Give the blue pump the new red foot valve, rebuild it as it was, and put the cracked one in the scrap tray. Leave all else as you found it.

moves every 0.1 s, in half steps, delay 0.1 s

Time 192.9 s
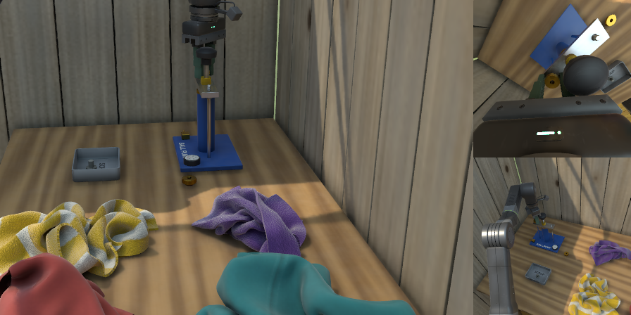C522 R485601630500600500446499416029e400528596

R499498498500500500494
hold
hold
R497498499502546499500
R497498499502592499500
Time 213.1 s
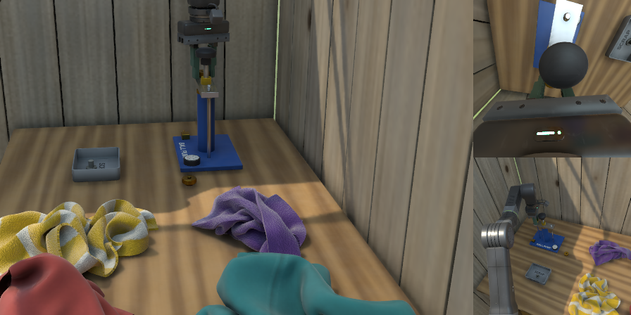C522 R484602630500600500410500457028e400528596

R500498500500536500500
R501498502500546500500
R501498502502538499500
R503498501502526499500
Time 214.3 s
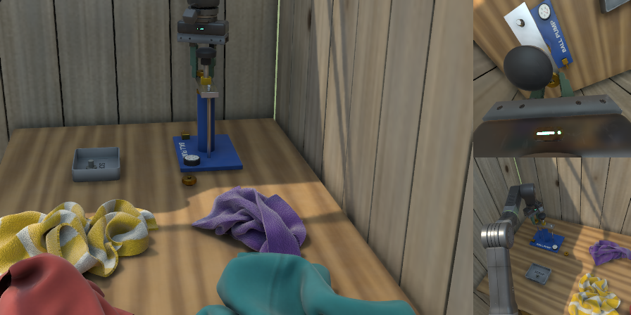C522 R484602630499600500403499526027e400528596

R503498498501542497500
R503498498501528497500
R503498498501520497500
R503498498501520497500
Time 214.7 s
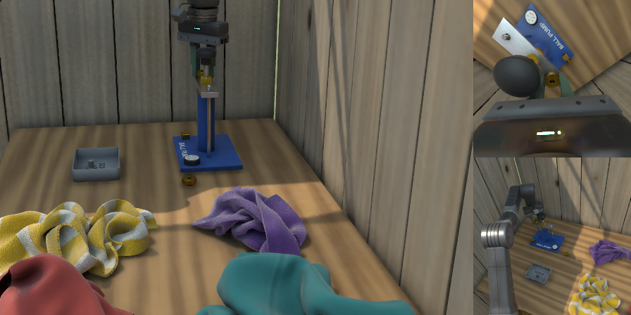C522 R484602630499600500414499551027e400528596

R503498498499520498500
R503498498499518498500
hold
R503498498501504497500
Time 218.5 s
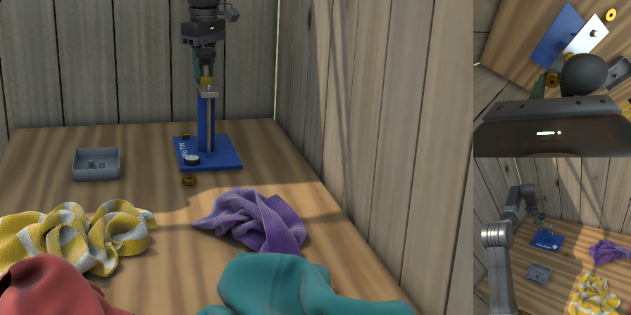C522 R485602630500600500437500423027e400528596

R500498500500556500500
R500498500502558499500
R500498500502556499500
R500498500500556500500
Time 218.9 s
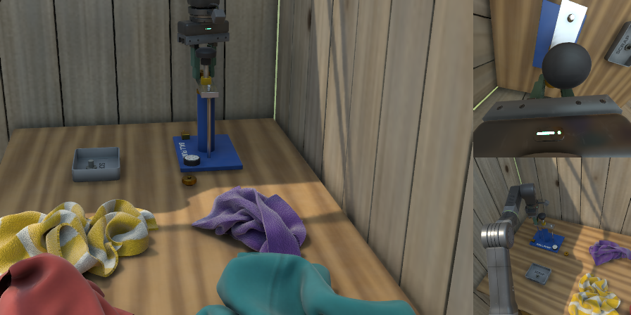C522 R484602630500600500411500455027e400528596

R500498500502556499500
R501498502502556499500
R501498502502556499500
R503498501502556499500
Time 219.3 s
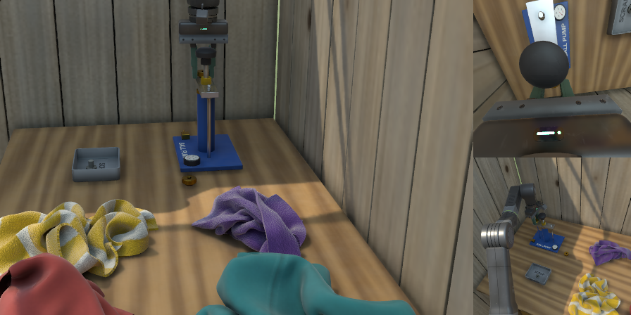C522 R484602630500600500400500495027e400528596

R503498501502556499500
R503498501502558499500
R503498501502558499500
R503498501502556499500
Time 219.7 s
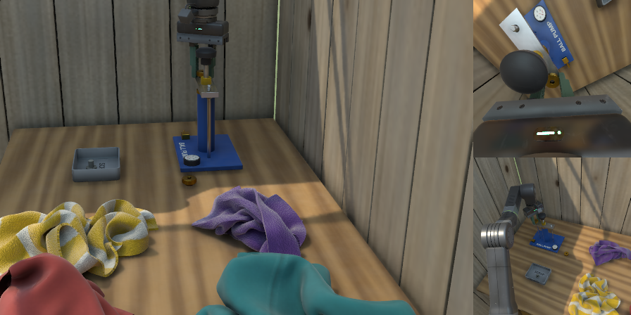C522 R484602630500600500407500536027e400528596

R503498501500552500500
R506498501500534500500
hold
R504498499501502497500
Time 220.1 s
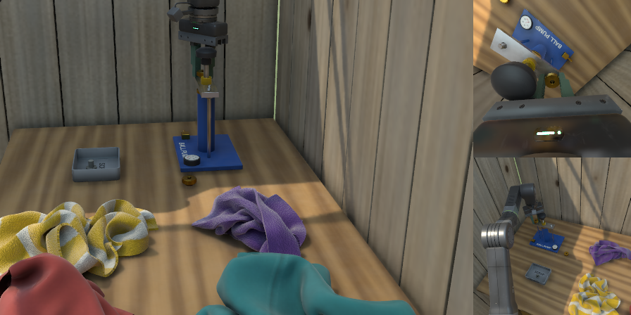C522 R484602630499600500422499562027e400528596

hold
hold
R499498498500500500500
hold
hold
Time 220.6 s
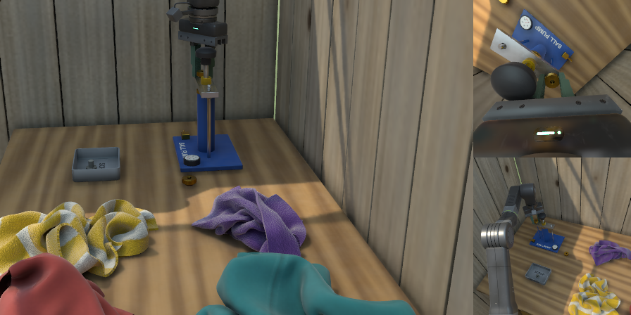C522 R484602630499600500422499562027e400528596

hold
R499498498
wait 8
R499498498500500500510
R499498498500500500507
hold
hold
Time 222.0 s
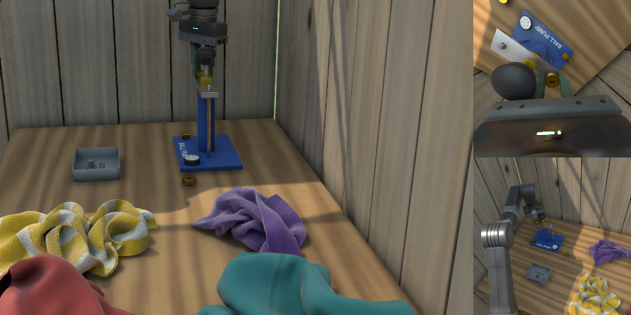C522 R484602630499600500422499562030e400527596

R499498498501480497500
R502498499501438497500
R502496499500406500500
R502498499500394500500
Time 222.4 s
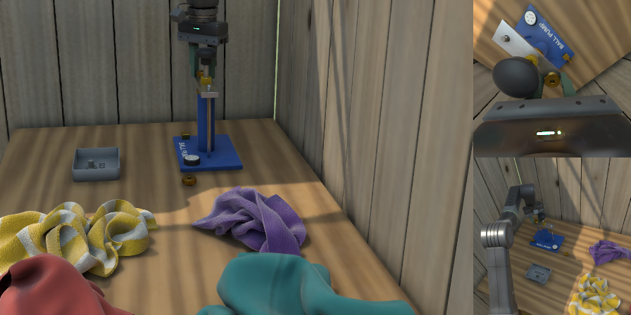C522 R484602630500600500410500544034e399527596

R501498497500394500500
R498498497500394500500
R498498497500394500500
R499498498501392502500
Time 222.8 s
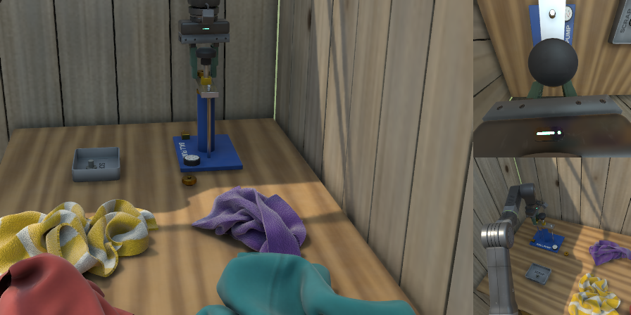C522 R485602630500600500406500467034e400528596

R499498498501410502485
R499498498500446500500
R498498497500476500500
hold
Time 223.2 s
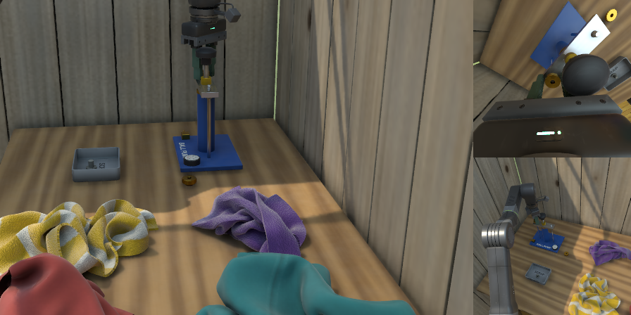C522 R485602630500600500443500418034e400528596

hold
hold
hold
R497498499502524499490
R497498499502546499500
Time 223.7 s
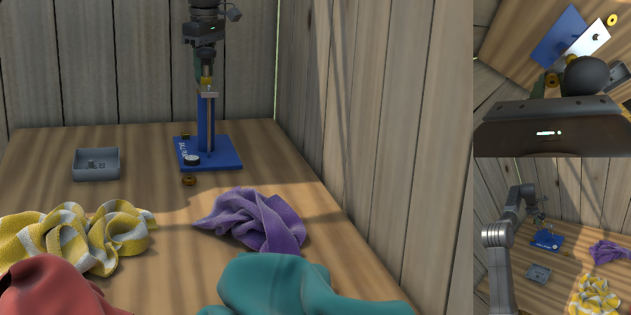C522 R485602630500600500446500416027e400528596

R499498498502554499500
R500498500502556499500
R500498500502556499500
R500498500502556499500
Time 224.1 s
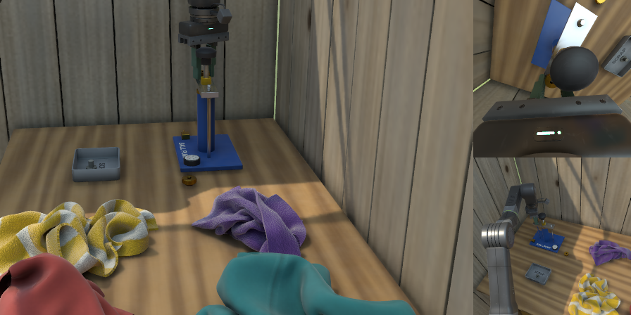C522 R485602630499600500419499442027e400528596

R500498500502556499500
R501498502499554498500
R501498502499554498500
R501498502502556499500
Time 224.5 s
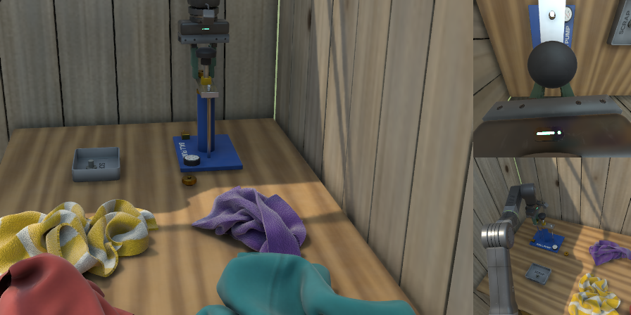C522 R484602630499600500402499480027e400528596

R501498502502556499500
R503498501501554497500
R503498501501554497500
R504498502501554497500
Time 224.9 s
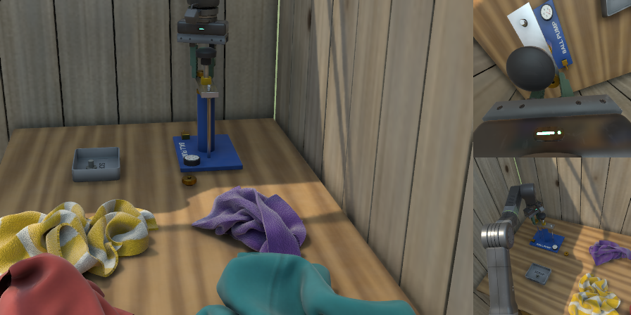C522 R484602630499600500402499521027e400528596

R504498502501540497500
R504498502501526497500
R506498501501520497500
R506498501501518497500
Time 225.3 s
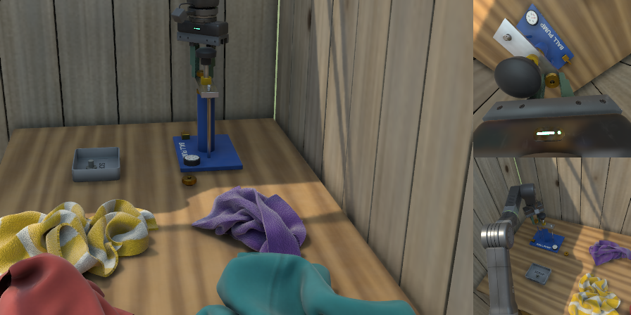C522 R484602630499600500413499550027e400528596

R506498501501518497500
R506498501501516497500
R506498501501510497500
hold
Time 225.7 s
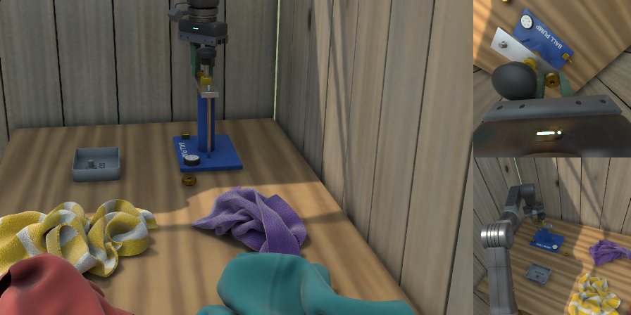C522 R484602630499600500421499561027e400528596

hold
R499498498500500500500
hold
hold
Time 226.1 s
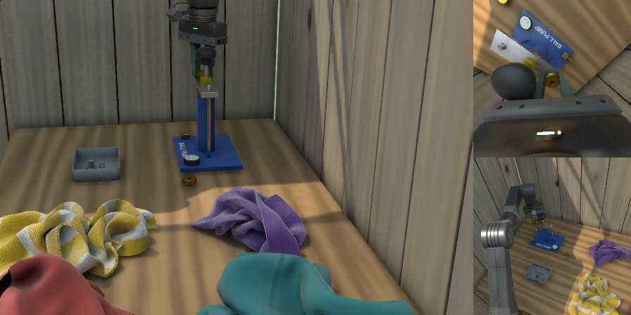C522 R484602630499600500422499563027e400527596

hold
R499498498
hold
hold
hold
R499498498500500500500
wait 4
R499498498500500500510
R499498498500500500507
hold
hold
hold
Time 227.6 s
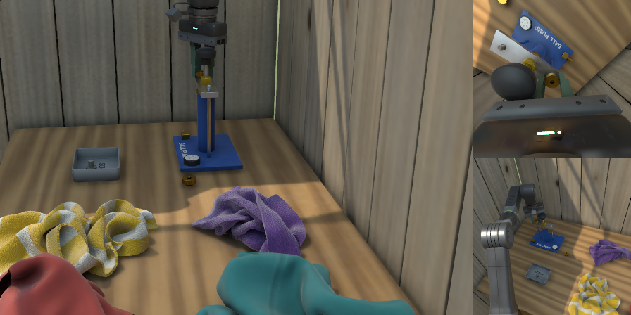C522 R484602630499600500423499563027e400527596

hold
R499498498501478497500
R502498499501436497500
R503496498500404500500
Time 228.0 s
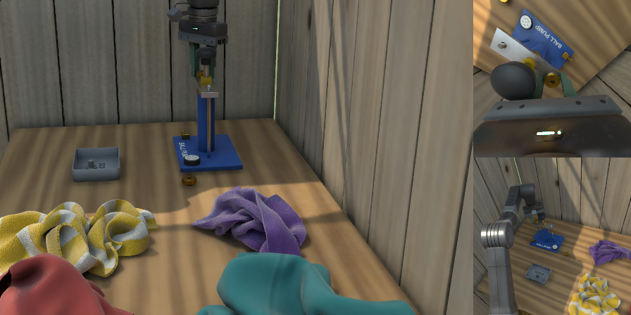C522 R484602630500600500419500558034e399527596

R503498498500394500500
R499498498500394500500
R498498497500394500500
R499498498500392500500
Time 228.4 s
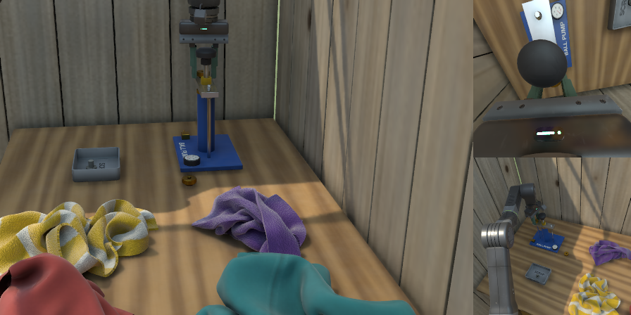C522 R485602630500600500401500486034e400528596

R499498498500392500500
R499498498500410500485
R498498497500448500500
R498498497500478500500
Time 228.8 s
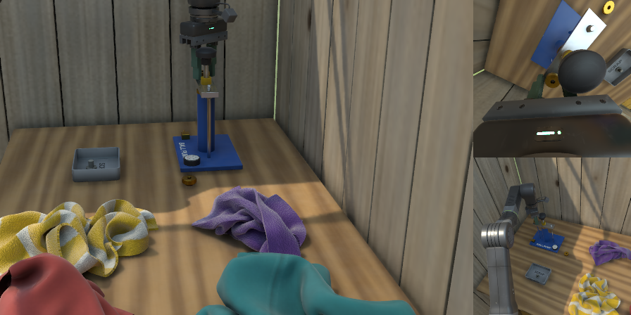C522 R485602630500600500438500422034e400528596

hold
R499498498500498500500
hold
hold
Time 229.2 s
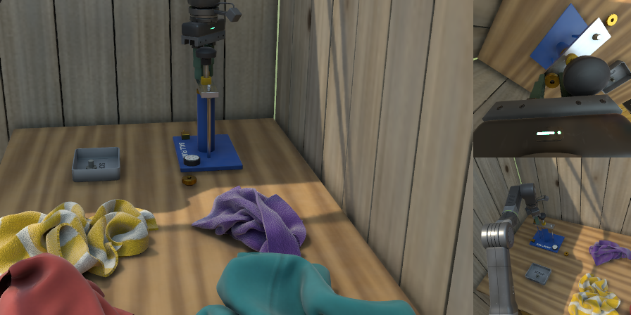C522 R485602630500600500446500416027e400528596

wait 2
R499498498500524500500
R499498498500546500500
R499498498500554500500
R500498500500556500500
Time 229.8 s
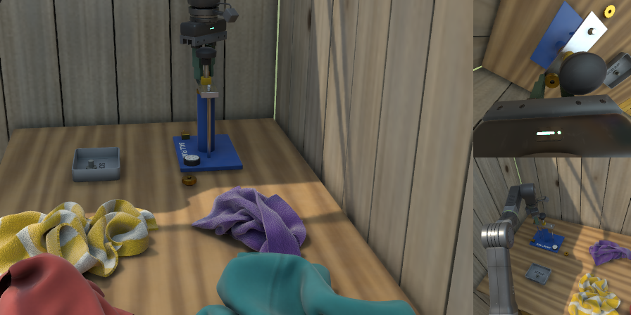C522 R485602630500600500433500426027e400528596

R500498500502558499500
R500498500502554499500
R500498500500540500500
R500498500502526499500
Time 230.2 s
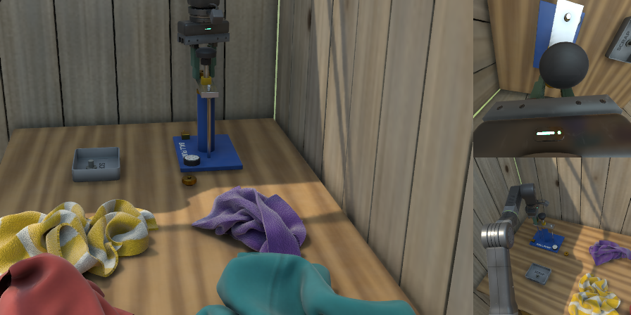C522 R484602630500600500407500462027e400528596

R501498502502520499500
R501498502502520499500
R501498502502520499500
R501498502502522499500
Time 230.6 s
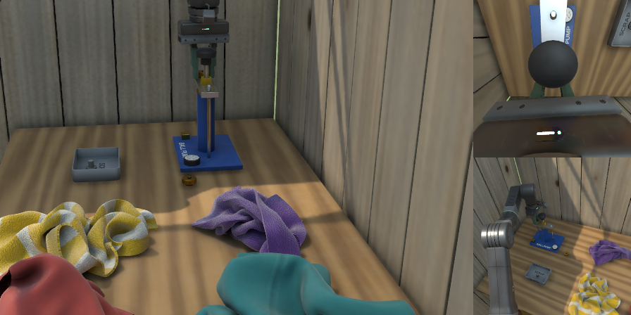C522 R484602630500600500403500475027e400528596

R501498502502534499500
R501498502502546499500
R501498502502540499500
R503498501502526499500
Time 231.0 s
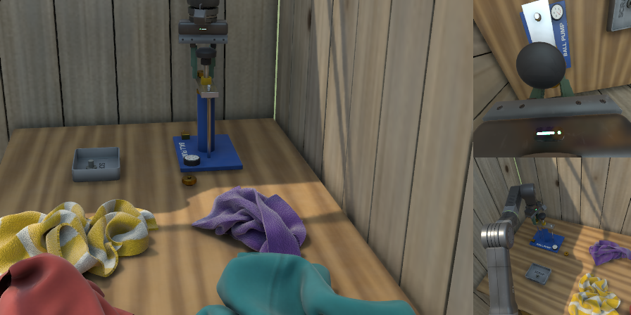C522 R484602630500600500400500500027e400528596

R503498501502520499500
R503498501502520499500
R503498501502520499500
R504498502502520499500
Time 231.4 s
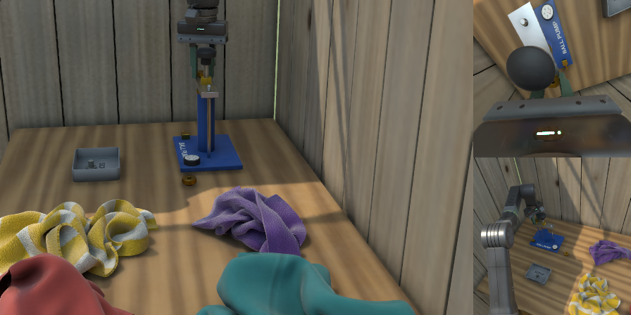C522 R484602630500600500401500517027e400527596

R504498502502534499500
R503498501502548499500
R503498501501554497500
R504498502501552497500
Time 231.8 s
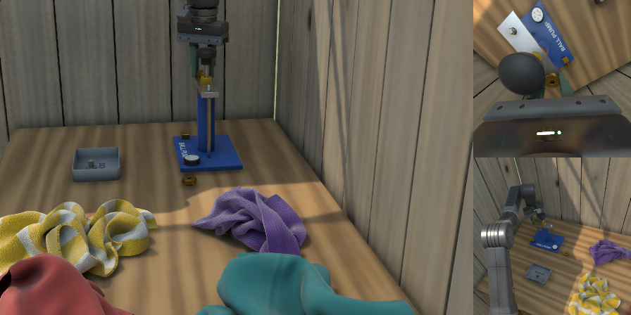C522 R484602630500600500409500541027e400527596

R506496501500534500500
hold
hold
R503498501
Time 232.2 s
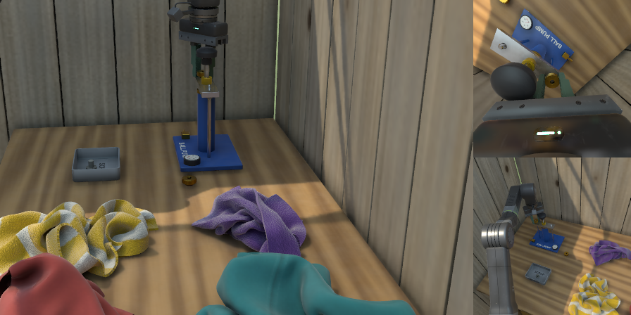C522 R484602630499600500422499562027e400528596

R499498498500500500500
hold
hold
hold
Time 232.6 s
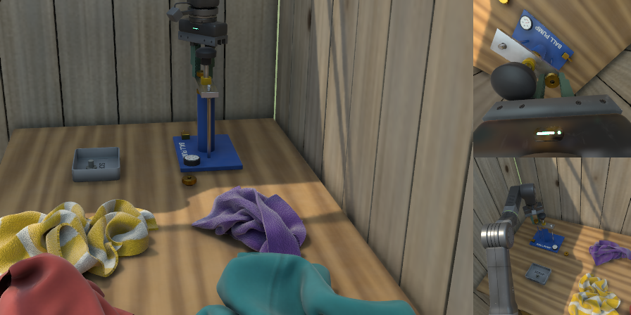C522 R484602630499600500422499562027e400528596

R499498498
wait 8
R499498498500500500510
R499498498500500500507
hold
hold
R499498498501480497500
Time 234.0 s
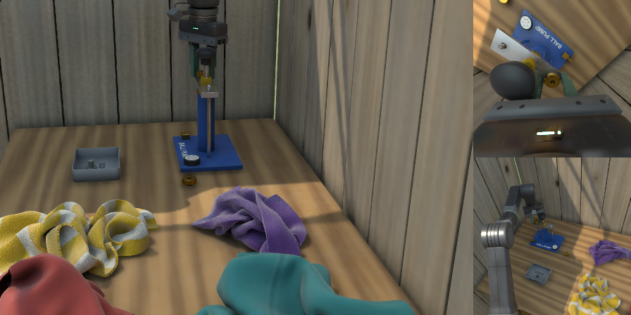C522 R484602630499600500422499562037e400527596

R502498499501438497500
R503496498502406499500
R502498499500396500500
R499498498500394500500
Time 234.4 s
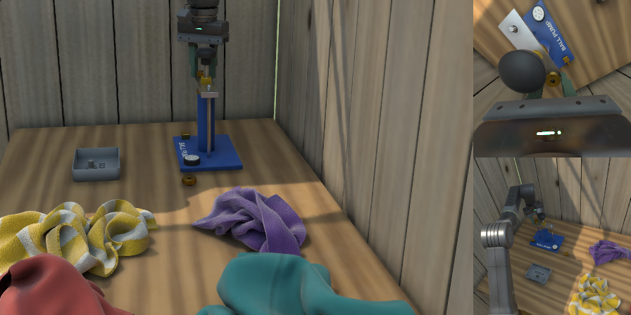C522 R485602630500600500401500516034e400527596

R499498498500394500500
R498498497500394500500
R498498497500392500500
R499498498500410500485
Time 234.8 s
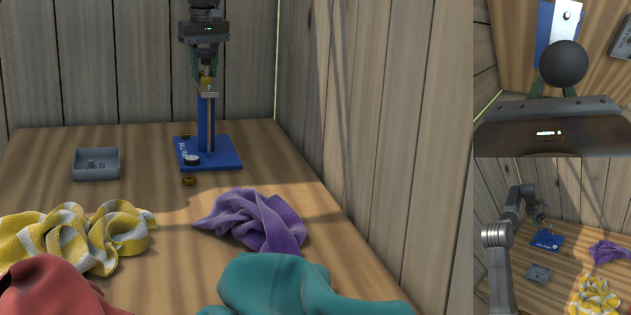C522 R485602630500600500414500449034e400527596

R499498498500446500500
R499498498500476500500
hold
hold
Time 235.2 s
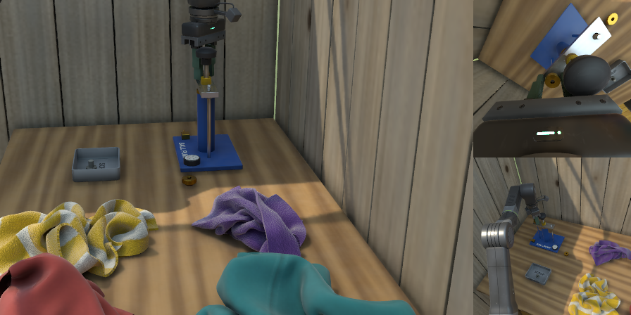C522 R485602630500600500446500416028e400528596

hold
hold
R499498498500524500500
R499498498500546500500
R499498498500556500500
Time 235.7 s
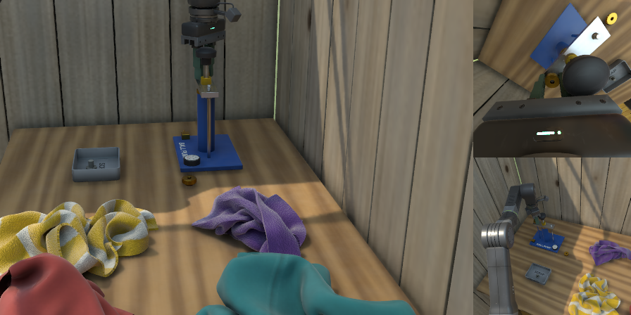C522 R485602630500600500441500420027e400528596

R500498500500558500500
R500498500500556500500
R500498500500556500500
R500498500500558500500
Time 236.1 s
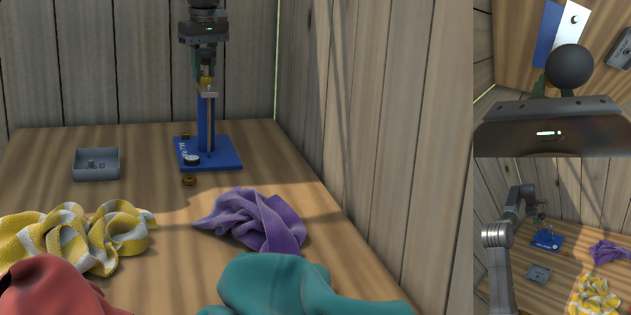C522 R485602630500600500413500450027e400528596

R500498500500558500500
R501498502502556499500
R501498502502556499500
R501498502500558500500
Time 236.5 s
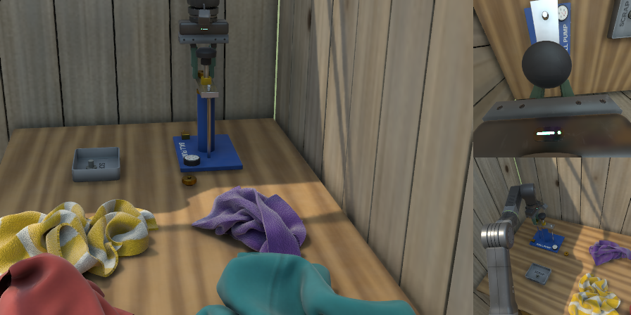C522 R484602630500600500401500489027e400528596

R503498501500558500500
R503498501502556499500
R503498501502556499500
R504498502502558499500
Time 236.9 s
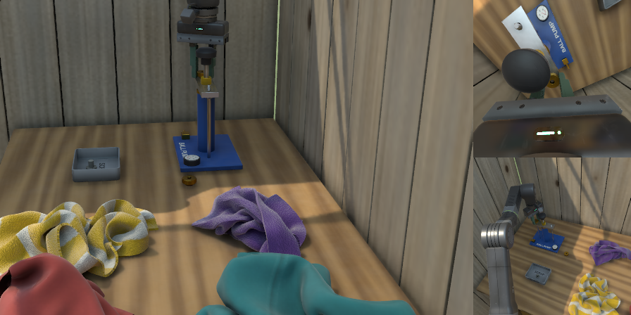C522 R484602630500600500405500531027e400528596

R504498502501554497500
R506498501501534497500
hold
hold
